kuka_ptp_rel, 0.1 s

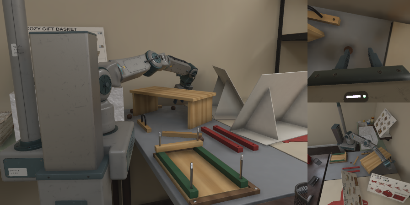R joints 27 78 -34 31 64 71 93, 742 -365 56, 42 25 -88, 54 -84 2, 47. Torso joints 605. Base. Camera -739 -210 350, 98 0 -20, 0 -100 -2

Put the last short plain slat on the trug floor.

PTP_REL {A1 0.68, A2 -0.18, A3 1.53, A4 0.97, A5 0.95, A6 -0.09, A7 -4.82}
